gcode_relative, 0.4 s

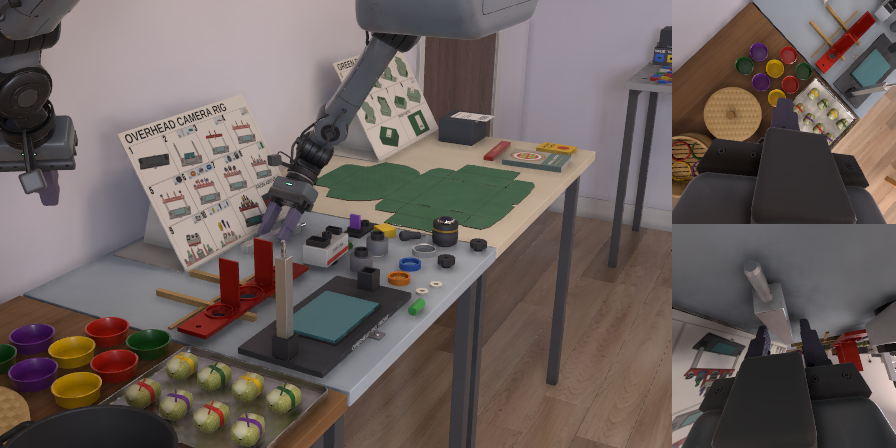R 494 -278 800, 11 66 -74, -99 16 0, 44. L 376 421 1118, 33 -46 -83, -81 -59 0, 0. Base. Camera -474 1170 1480, 46 -81 -35, -87 -49 0

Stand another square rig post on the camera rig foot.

T1 G91 G1 X-0.4 Y0.6 Z-0.2 A0.0 B0.0 C0.0 S9.3
T2 G91 G1 X0.0 Y0.0 Z0.0 A0.0 B0.0 C0.0 S0.3
